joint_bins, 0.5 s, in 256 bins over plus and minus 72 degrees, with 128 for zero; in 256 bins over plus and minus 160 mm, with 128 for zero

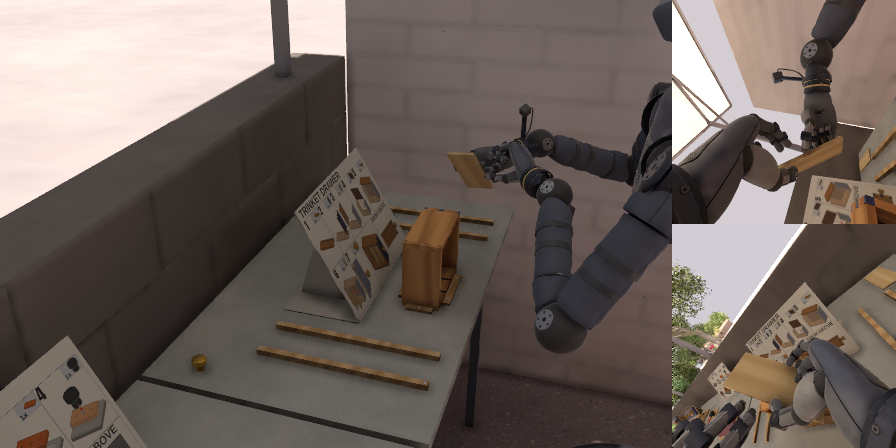R joints 3 43 -11 126 63 -34 78, 493 -126 272, 17 98 -11, 97 -19 -17, 37, tips 15 11 115, 15 82 115, 6 44 64, -10 43 57, -21 42 51. L joints 29 23 -60 133 -14 -41 2, 441 -88 302, 87 -34 -36, 5 78 -62, 30, tips 16 -24 125, 24 -69 126, 6 -69 125, -10 -40 66, -21 -39 59. Torso joints 777. Base. Camera 204 1506 946, 33 -83 -45, -93 -36 -3

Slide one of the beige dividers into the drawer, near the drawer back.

128 128 128 128 128 128 128 58 128 128 128 128 128 128 128 128 128 128 128 128 128 128 128 130 125 129 117 129 135 129 79 128 128 128 128 128 128 128 128 128 128 128 128 128 128 128 128 128 128 128
